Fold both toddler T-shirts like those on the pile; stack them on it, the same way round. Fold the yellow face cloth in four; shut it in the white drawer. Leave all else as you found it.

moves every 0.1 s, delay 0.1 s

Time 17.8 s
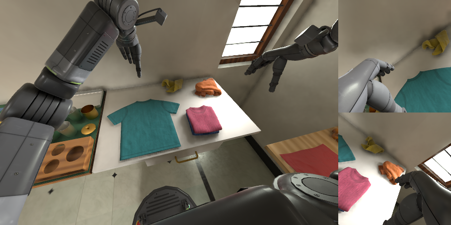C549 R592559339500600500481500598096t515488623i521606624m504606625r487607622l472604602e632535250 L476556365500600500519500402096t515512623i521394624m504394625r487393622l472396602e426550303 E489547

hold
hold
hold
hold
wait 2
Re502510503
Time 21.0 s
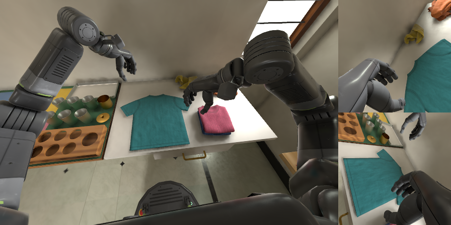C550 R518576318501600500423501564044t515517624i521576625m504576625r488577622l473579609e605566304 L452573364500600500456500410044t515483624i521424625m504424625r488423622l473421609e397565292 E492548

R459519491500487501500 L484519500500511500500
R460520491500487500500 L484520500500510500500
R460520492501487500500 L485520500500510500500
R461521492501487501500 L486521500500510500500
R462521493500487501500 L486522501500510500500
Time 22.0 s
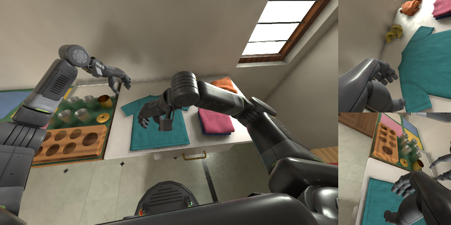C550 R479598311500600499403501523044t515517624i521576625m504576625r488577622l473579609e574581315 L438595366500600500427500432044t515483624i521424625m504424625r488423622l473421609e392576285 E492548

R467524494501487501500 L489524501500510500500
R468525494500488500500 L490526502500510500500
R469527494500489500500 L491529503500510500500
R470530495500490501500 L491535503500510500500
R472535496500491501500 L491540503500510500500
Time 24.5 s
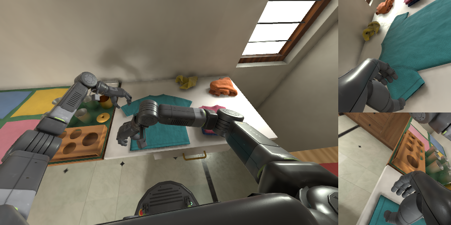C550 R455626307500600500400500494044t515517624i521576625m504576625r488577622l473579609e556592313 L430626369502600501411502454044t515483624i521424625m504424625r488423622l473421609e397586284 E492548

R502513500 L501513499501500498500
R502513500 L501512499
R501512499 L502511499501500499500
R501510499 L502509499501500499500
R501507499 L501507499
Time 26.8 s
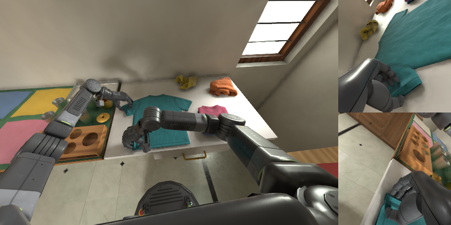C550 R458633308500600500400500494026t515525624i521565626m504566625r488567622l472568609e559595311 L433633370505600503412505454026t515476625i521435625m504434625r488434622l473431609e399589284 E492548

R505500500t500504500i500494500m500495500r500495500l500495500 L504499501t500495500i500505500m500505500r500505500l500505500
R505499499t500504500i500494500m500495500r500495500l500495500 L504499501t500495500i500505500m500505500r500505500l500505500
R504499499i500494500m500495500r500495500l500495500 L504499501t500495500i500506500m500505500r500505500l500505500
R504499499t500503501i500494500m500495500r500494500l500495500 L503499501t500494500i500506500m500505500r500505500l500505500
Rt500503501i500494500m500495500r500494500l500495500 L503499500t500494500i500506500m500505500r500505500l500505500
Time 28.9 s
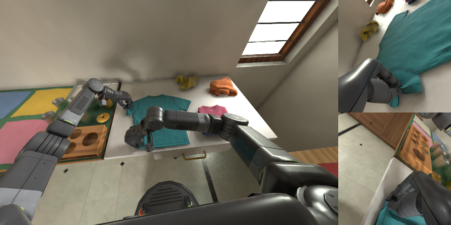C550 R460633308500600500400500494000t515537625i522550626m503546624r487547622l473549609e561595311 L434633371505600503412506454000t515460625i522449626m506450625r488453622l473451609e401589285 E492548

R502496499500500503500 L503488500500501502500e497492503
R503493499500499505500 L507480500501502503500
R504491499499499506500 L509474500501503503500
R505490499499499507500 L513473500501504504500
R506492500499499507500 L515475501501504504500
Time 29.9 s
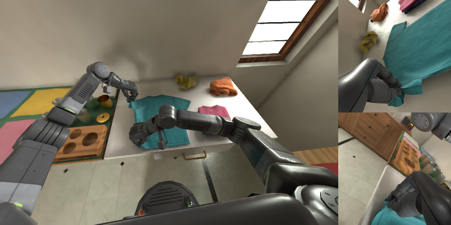C550 R464627308479598498403479491000t515538625i522550626m503546624r487547622l473549609e574597307 L447615372493600505407495463000t515460625i522449626m506450625r488453622l473451609e404580292 E492548

R509497500499499508500 L529491503502504505500
R509498500499499508500 L528495502502505505500
R510499500499499509500 L528499502502506505500
R510500500499499510500 L528503502503506506500
R511501501499500510500 L527505502503506506500
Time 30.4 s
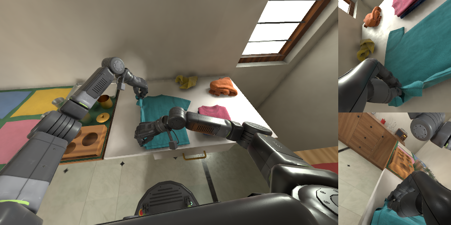C550 R468626308465594496407465490000t515538625i522550626m503546624r487547622l473549609e582600301 L461613374484598510405488471000t515460625i522449626m506450625r488453622l473451609e413578297 E492548

R509501501499500508500 L523506501502505505500
R507501500500500506500 L517505501501504503500
L509503500501503502500
R501500499500500501500
hold
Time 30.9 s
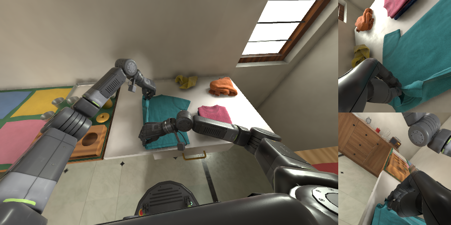C550 R470626309457590495411456490000t515538625i522550626m503546624r487547622l473549609e587601297 L468615375479597513404482477000t515460625i522449626m506450626r488453622l473451609e418577300 E492548

L500499499
hold
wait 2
R499499498
hold
hold
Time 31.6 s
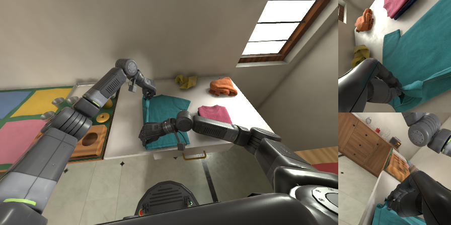C550 R470627309457590495411456490000t515538625i522550626m503546624r487547622l473549609e587601297 L468616375479597513404483477000t515460625i522449626m505450626r488453622l473451609e419577300 E492548

R499500499
hold
hold
R500499499
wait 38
Lt508458474
hold
hold
hold
hold
hold
hold
hold
hold
hold
hold
hold
hold
hold
R501499499 L503502499
R501500499500499499500 L508505500500501499500
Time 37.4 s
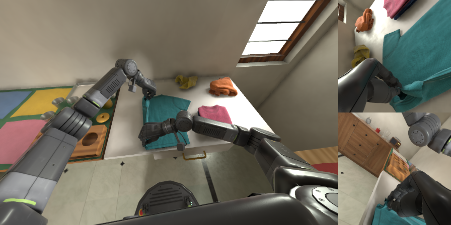C550 R470627309457590495411456490000t515538625i522551626m503546624r487547622l473549609e587601297 L468616375479597513404483477000t513457624i522449626m506447627r488453622l473451609e419577300 E492548

R502501499500500497500 L513509501500501498500
R503502500501500496500 L515511501501502498500
R503502500501500495500 L515514501501502498500
R503502499501500493500e498492507 L514515501501502497500
R502502499501500491500 L512517500501501496500
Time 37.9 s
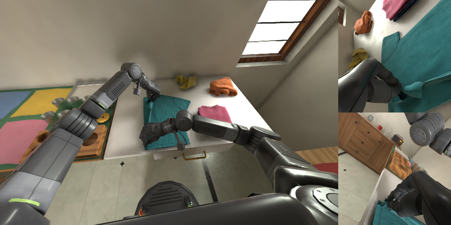C550 R471628309462593496408462490000t515538625i522551626m503546624r487547622l473549609e586599299 L475622376483597514403486479000t513457624i522449626m506447627r488453622l473451609e424580300 E492548

R501503499501500490500 L510517500501500495500
R501503499501500491500 L507515500501500495500
R500502499501500494500 L505511500501500496500
R500500499501500497500
hold
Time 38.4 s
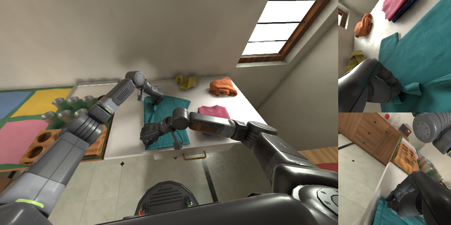C550 R473630309475597497404475489000t515538625i522551626m503546624r487547622l473549609e584597303 L479629377490598516402493480000t513457624i522449626m506447627r488453622l473451609e426585299 E492548

hold
R500499499 L500499499
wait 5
Rt506545473i496473486 Lt508459474i496526486
Rt504533483i497483492m501497497r500506501l498506501 Lt506471484i498516492m499508494r499495500l498495501
Rt501508495i499502498m501512500r500511500l498512501 Lt503497496i499497498m498493498r500489500l498486501
Rt500488499i499516500m500518501r499520500l499520501 Lt502517501i500484500m499485499r499480500l499477501
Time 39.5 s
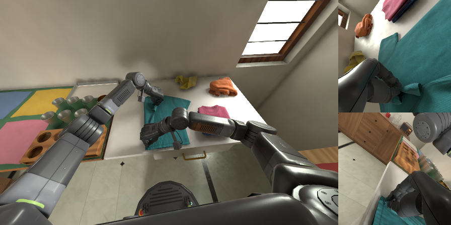C550 R473630309476597497404475489000t515540624i523552626m503549624r487552622l471554610e583597303 L480630377490598516402493480000t512457623i520448626m504445626r487448622l471446610e426585299 E492548

Rt500483500i499518500m501521501r500515500l501517499 Lt503521501i501481501m500486499r500485500l500482500
Rt501480501i498518499m501516501r501509500 Lt503523502i501482500m500488500r501491499l501491499
Rt500491500i499508499m501508500r501506500l501505499 Lt501509500i500493499m500495500r501494500l501497498
Rt500498500i499501499m500501500 Lt500501500i500499499l501499499
Rt500502500 Li500502500
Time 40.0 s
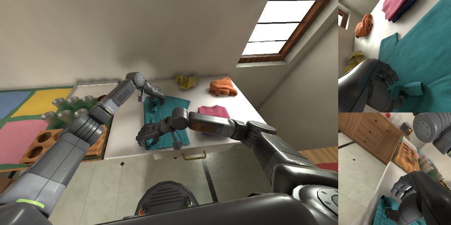C550 R473630309476597497404475489033t515523624i521571625m504571625r488569622l472571609e583597303 L480630377490598516402493480033t515477624i521429625m504430625r488431622l472429609e426585299 E492548

Rl500501500 Lm500501500
R500499499500500499500i500499501
R500499499500500497500 L500499499500500499500
R500499499501500495500 L500499499501500498500
R500499499501500492500 L501500499501500497500
R500498499501500490500 L502499499501500496500
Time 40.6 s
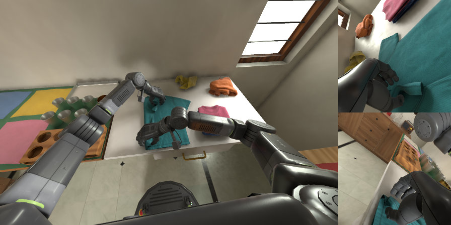C550 R473630309480598498403480489030t515524624i521569626m504569625r488570622l472572609e581596304 L480630377491598516402495480030t515476624i521431625m504431625r488430622l472428609e425586298 E492548

R502498500501500490500 L503499499501500495500
R505499501501500491500 L505499500501499496500
R509499500501500493500 L509499500501498497500e501501500
R512499500 L513499500501498497500e503500501
R516499501500501497500 L515498500501498497500
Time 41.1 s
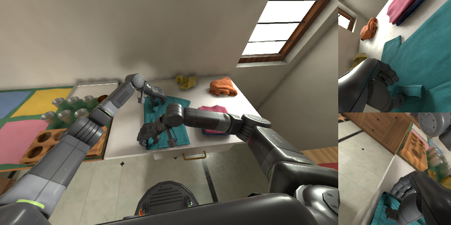C550 R476630310495600499401495489030t515524624i521569626m504569625r488570622l472572609e580592308 L483630377498598518402502478030t515476624i521431625m504431625r488430622l472428609e426587298 E492548

R517499501 L517499500501497497500
R517499502501501497500 L516499500501497498500
R515499501 L514498500500497498500
R512498501500501498500 L511497500500497498500
R508498500500501498500 L508497499500497498500
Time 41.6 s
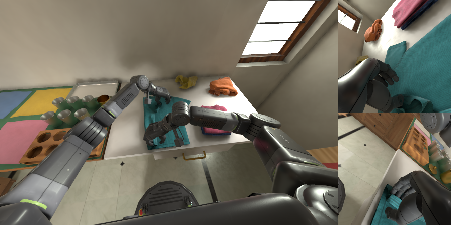C550 R484630311499600500401499490030t515524624i521569626m504569625r488570622l472572609e585590306 L491629378501598518404506474030t515476624i521431625m504431625r488430622l472428609e429588298 E492548

R506495500 L505494499500497499500
R506491500500501499500 L504491498499497499500
R506487500500501500500 L504487498499497499500
R505485500500501500500 L503485497499496499500
R504482500500501500500 L502483498499496500500
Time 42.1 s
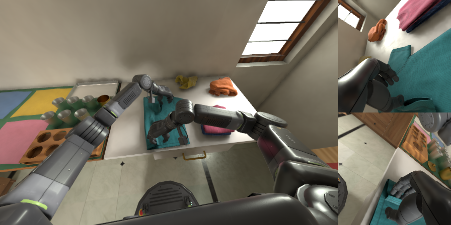C550 R488626311500600500400500492030t515524624i521569626m504569625r488570622l472572609e588588306 L494626377502598517405507468030t515476624i521431625m504431625r488430622l472428609e429587298 E492548

R502481499500501500500 L501482497499497500500
R501483499500501500500 L501484497499497500500
R500487499500501500500 L500487498
L500493499
hold
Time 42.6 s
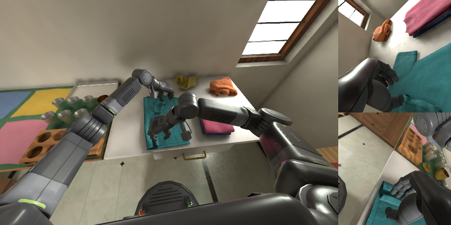C550 R489619311500600500400500494030t515524624i521569626m504569625r488570622l472572609e589585307 L494619377501599516407507463030t515476624i521431625m504431625r488430622l472428609e428585299 E492548

hold
hold
hold
L499499498
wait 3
R511495501500501500500t500497501i500503500m500503500r500503500l500503500 L492496497t500503500i500497500m500497500r500497500l500497500
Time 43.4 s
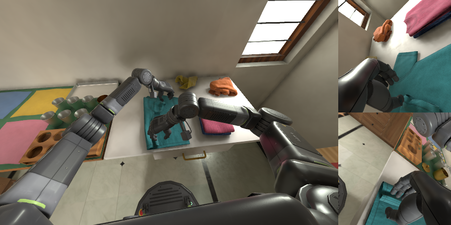C550 R489619311500600500400500494030t515524624i521569626m504569625r488570622l472572609e589585307 L494619377501599516407507464030t515476624i521431625m504431625r488430622l472428609e428585299 E492548

R523491503500502500500 L484492495499500500500
R537487508500503500500 L475487491497500501500
R545485511500503500500t500499500 L471484487497500501500
R548485515500504500500 L471484482497500501500
R545487516500504500500e536479477 L475487478496500501500
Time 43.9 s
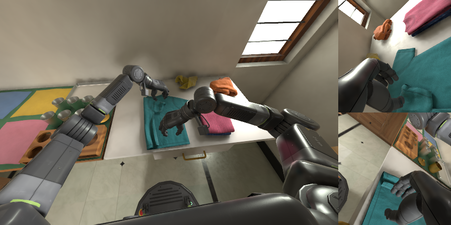C550 R507613316499600500400499499036t515521625i521572626m504572625r488573622l472575609e605579299 L483613372500599512407505463036t515479624i521428625m504428625r488427622l472425609e418584297 E492548

R540489518500504499500 L481489477496500502500
R535491521500504499500 L487491476496500502500
R530495523500504499500 L494495473497501501500e483500492
R526498527500504500500 L499497469497501500500
R521499534500504500500 L504499461497502500500
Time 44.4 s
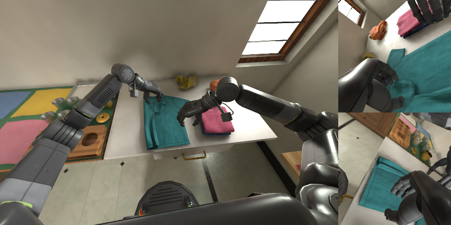C550 R524610328500600500400500505036t515521625i521572626m504572625r488573622l472575609e615572291 L478610359498600507407501464036t515479624i521428625m504428625r488427622l472425609e408585293 E492548

R518499542500504500500 L507500453497503499500
R515499550500504499500 L509500447497503499500
R512499552501504499500 L510499446497503499500
R507498550501504500500 L511499450497503499500
R503499547501504500500 L512499454497503499500
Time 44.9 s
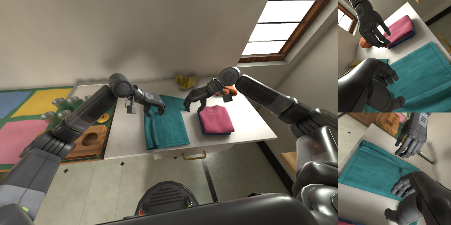C550 R532610352500600500401500512036t515521625i521572626m504572625r488573622l472575609e609573297 L483610334499600503405500468036t515479624i521428625m504428625r488427622l472425609e401590285 E492548

R498500542501504500500 L517501461497503499500
R495502539501503501500 L524503468498504500500
R493505537501503502500e476500519 L536506473499504500500
R493509536501503502500 L546508477500504500500
R494512532501503501500 L552511482500504499500
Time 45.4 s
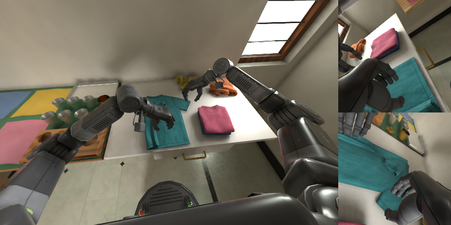C550 R530613372497600500402497518036t515521625i521572626m504572625r488573622l472575609e597574307 L497613319500600500403500474036t515479624i521428625m504428625r488427622l472425609e408595286 E492548

R495515526501503501500 L551514486500504500500
R497517518501502502500 L546519492500504500500
R498521509501502502500 L538521497
R499522502 L527522500501502499500
R499520499 L516520500
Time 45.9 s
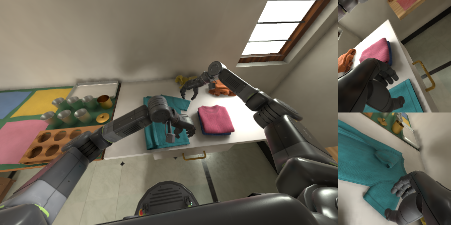C550 R528623380494600500402494521036t515521625i521572626m504572625r488573622l472575609e590578309 L518623315499600500402499480036t515479624i521428625m504428625r488427622l472425609e425600290 E492548

R499512499 L507513500
hold
hold
hold
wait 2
R499498499
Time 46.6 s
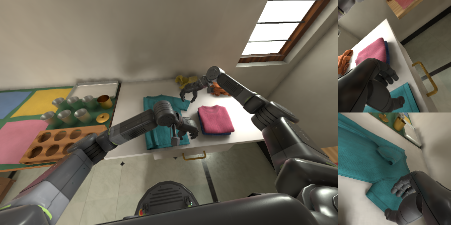C550 R528626380495600501402495521036t515521625i521572626m504572625r488573622l472575609e590580309 L521626316500600501402500480036t515479624i521428625m504428625r488427622l472425609e426601289 E492548

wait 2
R499500499 L499501499
R499503499 L499504499
R499508499 L499508499
R499510499 L500511499
R499511499 L500512499
R499511499 L499511499
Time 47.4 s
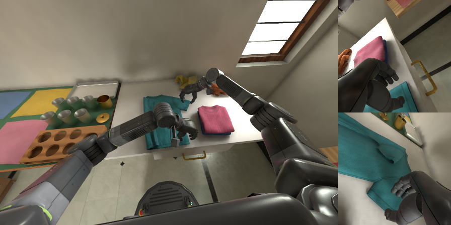C550 R528629381494600501403494522036t515521625i521572626m504572625r488573622l472575609e589581309 L521630316500600500402500480036t515479624i521428625m504428625r488427622l472425609e426603288 E492548

R499510498 L499509499
R499506499 L499506499
R499502499 L500503499
hold
hold
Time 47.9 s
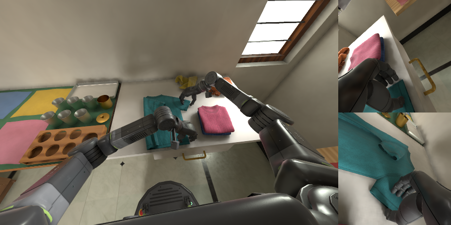C550 R528633381495600501402494521036t515521625i521572626m504572625r488573622l472575609e588583309 L521633316500600501402500480036t515479624i521428625m504428625r488427622l472425609e426604287 E492548

hold
R497499500t500504500i500496500m500497500r500497500l500497500 L497500499t500496500i500502500m500503500r500503500l500503500
R495499500t500506500i500494500m500495500r500495500l500495500 L495500498t500494500i500505500m500505500r500505500l500505500
R495499500i500494500m500495500r500495500 L494500498r500505500
R496500500t500506500i500493500m500495500r500495500l500495500 L495500498t500495500i500505500m500505500r500505500l500505500
R497499500t500505500i500493500m500495500r500495500l500495500 L496500499t500496500i500505500m500505500r500505500l500505500
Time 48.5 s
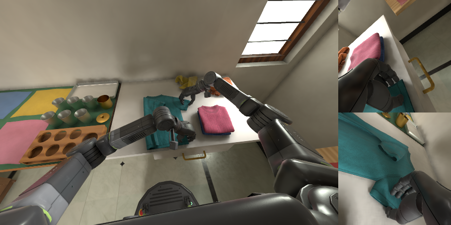C550 R526633381495600501402495521025t515526625i521565626m504567625r488567622l472570609e587583309 L519633316500600501402500480025t515473624i521433625m504433625r488432622l472430609e425604286 E492548

R497499500t500505500i500493500m500495500r500495500l500495500 L497500499t500496500i500505500m500505500r500505500l500505500
R496499500t500505500i500493500m500495500r500495500l501494500 L497500498t500496500i500505500m500505500r500506500l500505500
R496499500t500506500i500493500m500495500r500495500l501494500 L496501498t500496500i500505500m500505500r500506500l500506500
R496499499t500506499i500493499m500495500r500495500l500494500 L496501498t500496500i500505500m500505500r500506500l500506500
R497499499t500506499i500492499m500495500r500494500l500495500 L496500498t500496500i500505500m500505500r500506500l501506500
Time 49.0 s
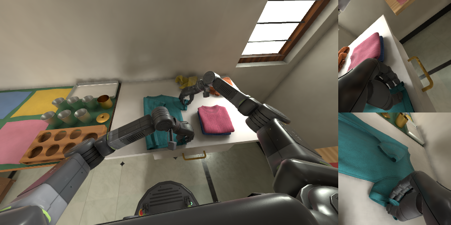C550 R525633381495600501402495522009t515534625i521555626m504559625r488560622l473561609e586583310 L518633315500600501402500480012t515468624i521440625m504441625r488441622l472439609e423604286 E492548

R497499500t500506500i500493499m500495500r500494500l500495500 L496500498t500496500i500505500m500505500r500506500l501506500
R497499500i500494499m500495500r500494500l500494500 Lt500496500i500505500m500505500r500506500l500506500
Rt500505500m500495500r500494500l500494500 L498500499t500496500i500506500m500506500r500506500l500505500
Rt500507499i500495498m500495499r500494500l500494500 Lt500496500i500506499m500506499r500506499l500506500
Rt500506499m500494499r500494500l500495500 Lt500495500i500507499m500506499r500505499l500505500
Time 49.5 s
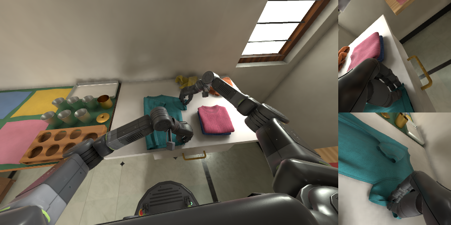C550 R524633381495600501402495521000t515537626i521551626m504552626r488551622l472552610e585583310 L517633315500600501402500480001t515464625i522447626m504448626r488450622l472447610e422604286 E492548

Rt500504499i500497499m500495500 Lt500494500i499507499m500506500
Rt501512496i499494498m500499499 Lt501490497m500503499
Rt503529488i498485494m501495497 Lt503472488i498515493m501509495
Rt506543476i497476488m501490493 Lt506457476i497524488m502513492
Rt507546472i497473486m501488493 Lt507454473i496526487m502515492
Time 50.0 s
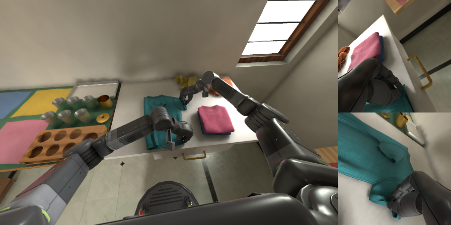C550 R524633381495600501402495521000t514539625i520551626m504551625r488547622l472549609e585583310 L517633315500600501402500480000t516462625i523449626m503451625r488453621l472451609e422604286 E492548

Ri498473486
Rt507544473
Li496527486
Lt506455473m502513493
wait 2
R498496499501500499500 L498500498m502513492
R497490499501499499500 L498498498500500498500
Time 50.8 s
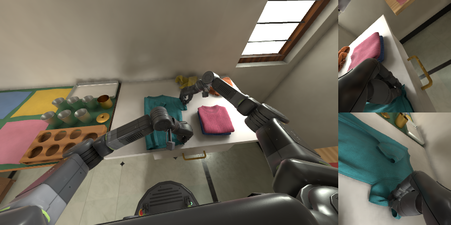C550 R524633381495600501402495521000t514541624i522551626m503551625r488547622l472549609e585583310 L517633315500600501402500480000t515461625i522449626m503452626r488453621l472451609e422604286 E492548

R494482499501498498500e501489504 L497495498500500496500
R491476498501498497500 L496492499501501495500
R488473497501497497500 L495491498501501495500
R486475497502497497500 L495491498501501494500
R484477497502497496500 L495492498501501493500
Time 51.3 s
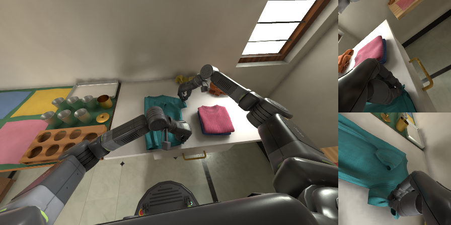C550 R520622381499600503402499517000t514542624i522551626m503551625r488547622l472549609e585577312 L516630315508600502402508481000t515461625i522449626m504452626r488453621l472451609e418605283 E492548

R482479497502497496500 L494492499502501493500
R479480496502496496500 L493492498502501493500
R476481496502496496500 L493493498501500493500
R474483495502496496500 L493494498501500493500
R472485495503497497500 L493495498501501493500
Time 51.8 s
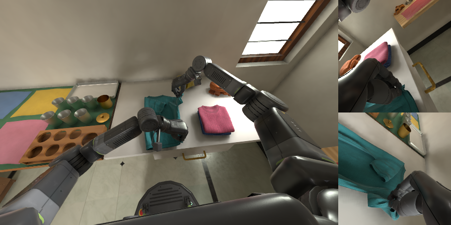C550 R510613379506600506401505511000t514542624i522551626m503551625r488547622l472549609e579572316 L513627315520598504404520483000t515461625i522449626m504452626r488453621l472451609e413607279 E492548

R472490495503497496500 L492496498501501493500
R472494495503496496500 L492497498501501494500
R472498495503495496500e479492507 L492499498501500494500
R472500495503496496500 L492499498501500493500
R472502495503496496500 L492500498501501493500
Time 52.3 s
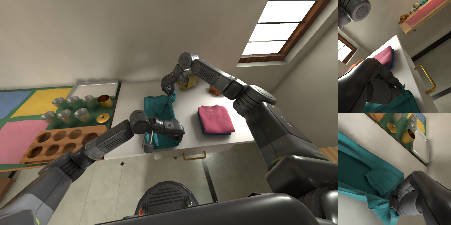C550 R496611378512599512401511505000t514542624i522551626m503551625r488547622l472549609e569569320 L510626314531595505406532484000t515461625i522449626m504452626r488453621l472451609e407608273 E492548

R472505495503495496500 L492500498501502493500
R473505495503495496500 L493500499501501494500
R474507495503496497500 L493501498501500496500
R475510495502496499500 L494501498
R477514496501496501500 L495502498
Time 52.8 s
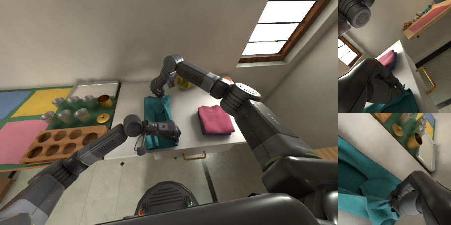C550 R483615376516597517401517498000t514542624i522551626m503551625r488547622l472549609e558569321 L507627314539592507409539486000t515461625i522449626m504452626r488453621l472451609e403609268 E492548

R479516496500497503500 L496503499499500502500
R482517497500497503500 L496504499499500504500
R485518497500498504500 L497504499499500506500
R487519497500499505500 L499504498499500509500
R491517498500500505500 L500503499499500509500
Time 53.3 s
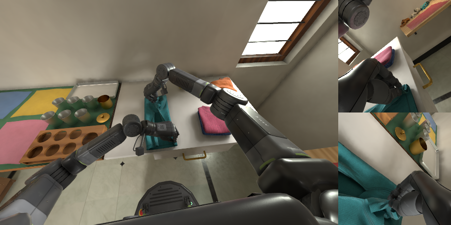C550 R474624375510598517401511494000t514542624i522551626m503551625r488547622l472549609e551575320 L505629313532595505406532485000t515461625i522449626m504452626r488453621l472451609e403608270 E492548

R494513498500500504500 L500503499499500508500
R497507499501500503500 L500502499499500505500
hold
R500499499
hold
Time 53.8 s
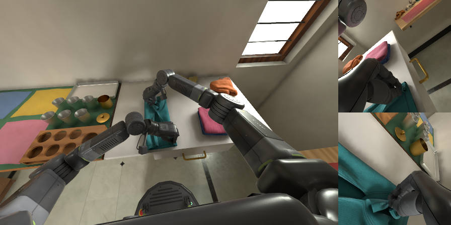C550 R472628375506598518400507494000t514542624i522551626m503551625r488547622l472549609e551578319 L504630313524597504404525485000t515461625i522449626m504452626r488453621l472451609e404607272 E492548

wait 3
R501500499 L501499499
hold
L501500499
hold
L501499499
